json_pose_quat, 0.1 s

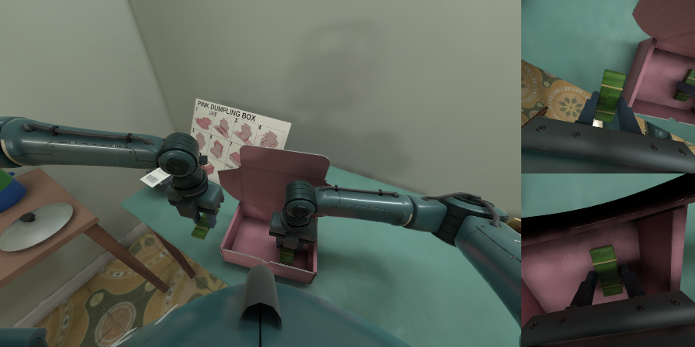R 345 -80 21, 0 0 -100, -25 -97 0, 44. L 363 143 121, 0 1 -100, -25 -97 -1, 33. Base. Head 0 42. Camera 113 0 510, 74 0 -67, 0 -100 0
{"right": {"position": [0.345, -0.080, 0.021], "rotation": [0.001, -0.992, 0.124, 0.002], "gripper": 0.044}, "left": {"position": [0.363, 0.143, 0.121], "rotation": [0.005, -0.992, 0.126, -0.001], "gripper": 0.033}, "base": [0.000, 0.000, 0.000], "head": [-0.001, 0.734]}

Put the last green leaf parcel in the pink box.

{"right": {"position": [0.341, -0.079, 0.056], "rotation": [0.001, -0.992, 0.123, 0.002]}, "left": {"position": [0.364, 0.143, 0.122]}, "head": [-0.004, 0.734]}
